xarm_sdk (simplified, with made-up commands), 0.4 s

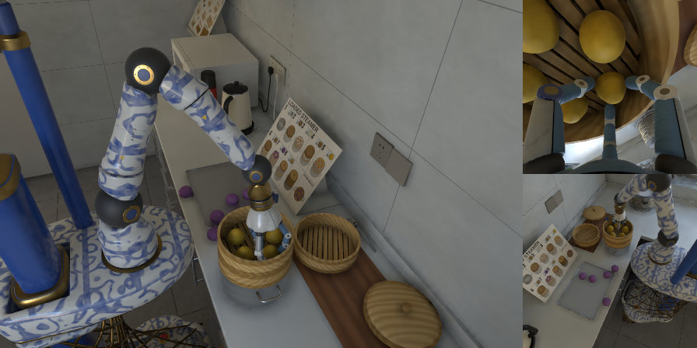R 403 -147 184, 7 -22 -97, 31 -92 23, 51, tips 0 -33 146, 29 17 147, -29 16 146. Base. Camera 121 -741 968, 31 72 -62, 93 -37 3
arm.set_servo_cartesian([403.2, -146.5, 183.9, 166.8, 0.1, 18.3])
arm.set_gripper_position(306)
arm.move_thumb(0.0, -33.4, 146.1)
arm.move_index(29.5, 17.0, 147.0)
arm.move_middle(-28.8, 16.5, 146.4)
base.move(0.0, 0.0, 0.0)

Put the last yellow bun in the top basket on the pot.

arm.set_servo_cartesian([400.0, -146.2, 190.9, 166.8, 0.1, 18.2])
arm.set_gripper_position(310)
arm.move_thumb(0.0, -34.4, 147.1)
arm.move_middle(-28.9, 16.4, 146.3)
base.move(0.1, -0.1, 0.0)
